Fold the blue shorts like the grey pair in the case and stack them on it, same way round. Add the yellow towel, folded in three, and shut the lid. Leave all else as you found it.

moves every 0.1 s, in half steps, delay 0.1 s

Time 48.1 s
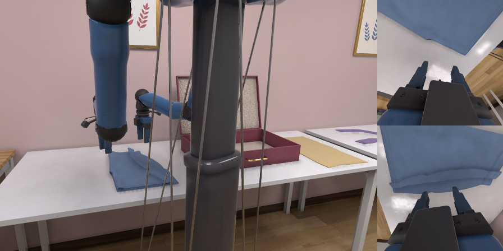C514 R443596567500600500440500580060e505545518 L405596528500600500560500420060e436548453

B515539429
B514536435
B512532442
B510526452
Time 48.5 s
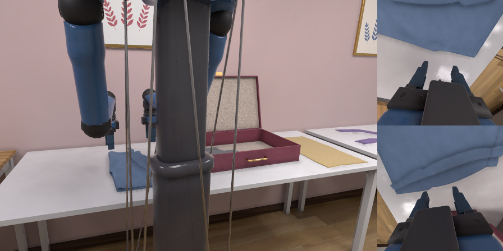C514 R451596572500600500458500591060e502545511 L405596541500600500542500409060e421548462

B507520463
B504513476
B502506488
hold
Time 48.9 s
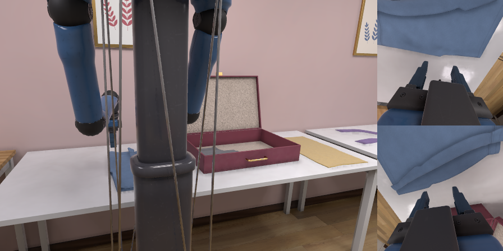C514 R456597574500600500468500595060e500545507 L407597548500600500532500405060e413548469

hold
hold
hold
hold
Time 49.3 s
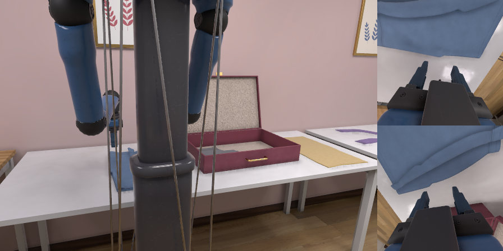C514 R457596574500600500468500595060e500545507 L408596548500600500532500405060e413548469

R488500496500498500500 L493502498
R478502490500496500503 L485504494
R461506485499494503500 L473508490
R445512480497492505507 L465512488
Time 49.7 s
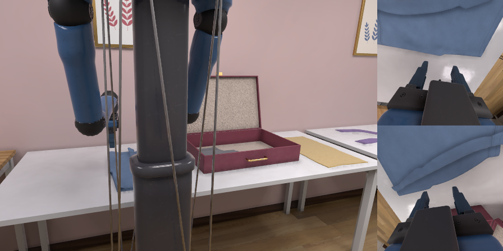C514 R453597573500600500466500594060e499545507 L405597547500600500532500405060e413548468

R431522476497490505500 L460514486
R428530473499490504504 L457514485
R434538473497488505500 L455516485
R442544477497488505504 L457516485
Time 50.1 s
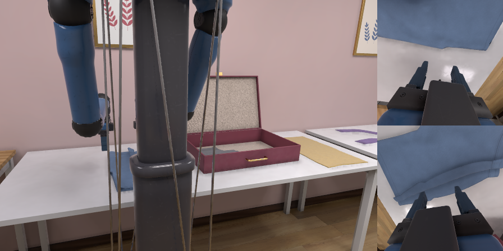C514 R438603567497600498459500591071e493544508 L396600544500600500532500405060e411549466

R451550480497488505500 L460514486
R461554483498488507500 L462512487
R470562485499490504500 L472510490
R475568487501494502500 L481506494
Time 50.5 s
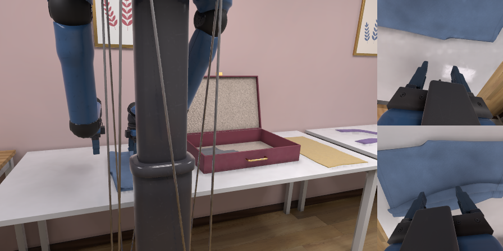C514 R428615563493600496450500587075e488541510 L387604541500600500532500405060e409549465

R482572489501496502500 L491502497
R487570494
R495552497
R499530498
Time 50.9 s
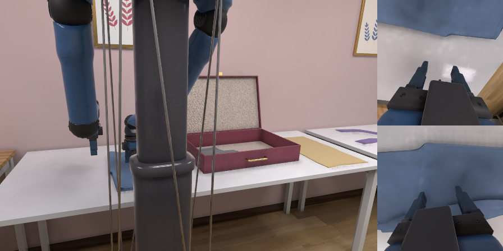C514 R424630561493600495448500586075e481537514 L386604541500600500532500405060e409549464

R502514499
R505502503
R510500505
R513500508
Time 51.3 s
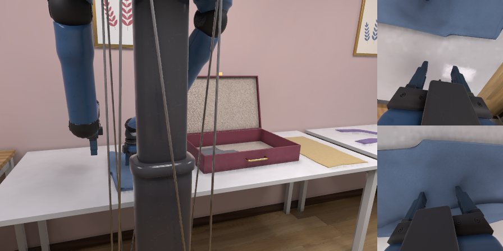C514 R425633561493600496448500586075e479535516 L386604541500600500532500405060e409549464

R519500513
R524500515
R527498518
R532498521
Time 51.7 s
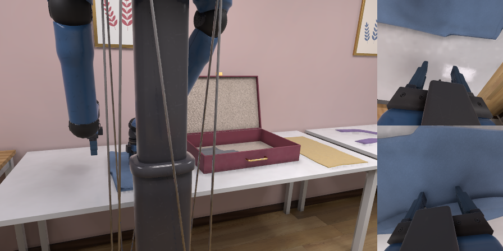C514 R429633564493600496448500586075e482536516 L386604541500600500532500405060e409549464

R537500522
R539500523
R539500523
R539500523
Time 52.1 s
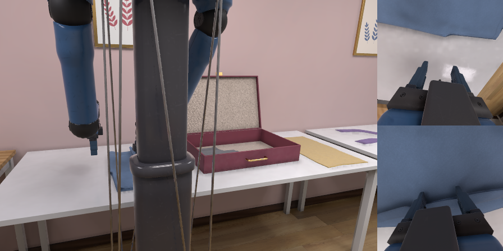C514 R437633569492600496448500586075e486538517 L386604541500600500532500405060e409549464

R539500523 L503500501
R539498523 L504502501
R539498523 L509504501
R542500524 L514504504
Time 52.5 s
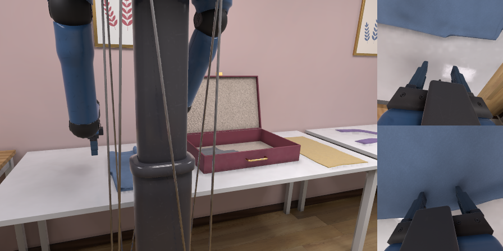C514 R446633574493600496448500586075e491539518 L386605541500600500532500405060e409549464

R546498525 L516506505
R546496525 L519508506
R542496524 L523510505
R536494520 L523510507
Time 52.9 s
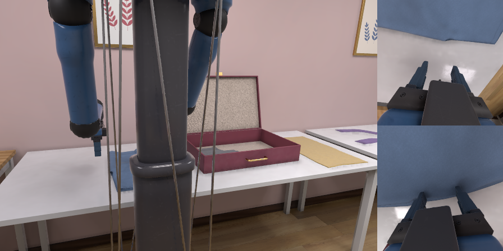C514 R456632580492600496448500586075e495540519 L390606542500600500532500405060e410549465

R525490513 L523510507
R518488504501502497497 L523510507
R513480502501506497497 L523510505
R513474500501506497500 L523508505
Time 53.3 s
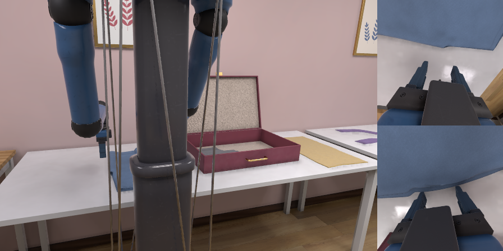C514 R461630582493600496449500586075e498540519 L396609544500600500532500405060e411549465

R513470496501506497500 L523508507
R511468494499506498500 L523510507
R509468495499504498500 L523510505
R507470496501504497500 L521510506
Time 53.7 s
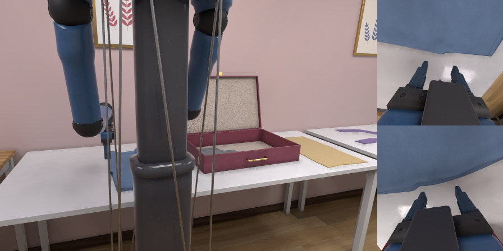C514 R464623582495600497453500588072e500543515 L401611545500600500532500405060e412549466

R504476494 L518508504
R502482493500502500497 L514506504
R503486495500502500497 L509504503
R501492497 L507502502
